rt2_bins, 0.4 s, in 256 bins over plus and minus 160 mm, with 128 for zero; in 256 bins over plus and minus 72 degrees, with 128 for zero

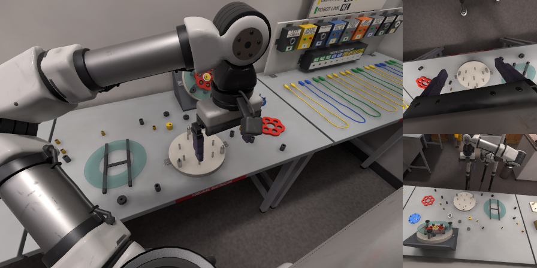R 459 -197 252, 0 0 -100, 0 100 0, 110. Base. Head -26 45. Camera 243 -36 556, 63 -31 -71, -44 -90 0

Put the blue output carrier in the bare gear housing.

0 128 128 128 128 128 128 0 145 69 124 128 128
